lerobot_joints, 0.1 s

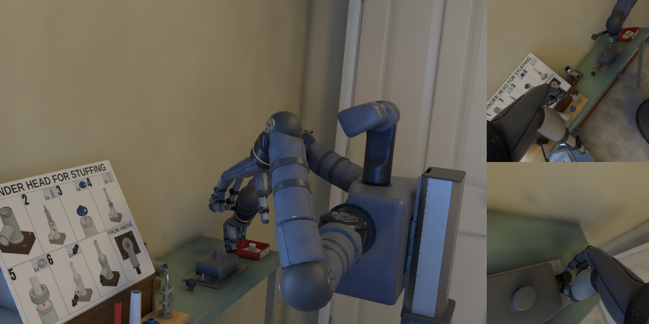R joints 108 23 -114 114 -107 94 -44, 494 -114 43, 0 1 -100, 69 -73 -1, 11, tips 15 29 124, 15 65 125, 7 44 64, -9 42 57, -21 41 52. L joints 98 98 -31 128 123 -105 24, 251 350 316, 0 0 -100, -94 34 0, 96, tips 15 12 123, 21 -106 124, 4 -106 125, -13 -107 122, -28 -104 102. Torso joints 619. Base. Camera -262 1520 669, 40 -90 -19, -91 -42 7
{"right_j1.pos": 108.4, "right_j2.pos": 23.1, "right_j3.pos": -113.9, "right_j4.pos": 113.7, "right_j5.pos": -106.9, "right_j6.pos": 94.2, "right_j7.pos": -44.1, "right_grip.pos": 11, "right_thumb_x.pos": 14.9, "right_thumb_y.pos": 28.8, "right_thumb_z.pos": 123.8, "right_index_x.pos": 15.4, "right_index_y.pos": 65.4, "right_index_z.pos": 125.1, "right_middle_x.pos": 6.6, "right_middle_y.pos": 44.1, "right_middle_z.pos": 63.7, "right_ring_x.pos": -9.4, "right_ring_y.pos": 41.6, "right_ring_z.pos": 57.2, "right_little_x.pos": -21.2, "right_little_y.pos": 40.5, "right_little_z.pos": 51.9, "left_j1.pos": 97.5, "left_j2.pos": 97.6, "left_j3.pos": -30.6, "left_j4.pos": 127.6, "left_j5.pos": 123.3, "left_j6.pos": -105.0, "left_j7.pos": 23.7, "left_grip.pos": 100, "left_thumb_x.pos": 15.1, "left_thumb_y.pos": 12.0, "left_thumb_z.pos": 123.1, "left_index_x.pos": 21.1, "left_index_y.pos": -105.7, "left_index_z.pos": 124.2, "left_middle_x.pos": 4.0, "left_middle_y.pos": -106.2, "left_middle_z.pos": 125.3, "left_ring_x.pos": -12.5, "left_ring_y.pos": -106.9, "left_ring_z.pos": 121.5, "left_little_x.pos": -28.1, "left_little_y.pos": -104.4, "left_little_z.pos": 102.2, "t1.pos": 618.7, "forward.pos": 0.0, "left.pos": 0.0, "turn_left.pos": 0.0}

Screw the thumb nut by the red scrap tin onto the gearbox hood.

{"right_j1.pos": 109.2, "right_j2.pos": 25.7, "right_j3.pos": -114.6, "right_j4.pos": 117.1, "right_j5.pos": -111.1, "right_j6.pos": 90.1, "right_j7.pos": -51.1, "right_grip.pos": 13, "right_thumb_x.pos": 14.9, "right_thumb_y.pos": 26.8, "right_thumb_z.pos": 123.8, "right_index_x.pos": 15.4, "right_index_y.pos": 67.4, "right_index_z.pos": 125.1, "right_middle_x.pos": 6.6, "right_middle_y.pos": 43.6, "right_middle_z.pos": 64.7, "right_ring_x.pos": -9.4, "right_ring_y.pos": 41.6, "right_ring_z.pos": 58.2, "right_little_x.pos": -21.2, "right_little_y.pos": 40.5, "right_little_z.pos": 53.2, "left_j1.pos": 97.6, "left_j2.pos": 97.5, "left_j3.pos": -30.4, "left_j4.pos": 127.6, "left_j5.pos": 123.5, "left_j6.pos": -105.0, "left_j7.pos": 23.8, "left_grip.pos": 100, "left_thumb_x.pos": 15.1, "left_thumb_y.pos": 12.0, "left_thumb_z.pos": 123.1, "left_index_x.pos": 21.1, "left_index_y.pos": -105.7, "left_index_z.pos": 124.2, "left_middle_x.pos": 4.0, "left_middle_y.pos": -106.2, "left_middle_z.pos": 125.3, "left_ring_x.pos": -12.5, "left_ring_y.pos": -106.9, "left_ring_z.pos": 121.5, "left_little_x.pos": -28.1, "left_little_y.pos": -104.4, "left_little_z.pos": 102.2, "t1.pos": 618.8, "forward.pos": 0.0, "left.pos": 0.1, "turn_left.pos": 0.0}
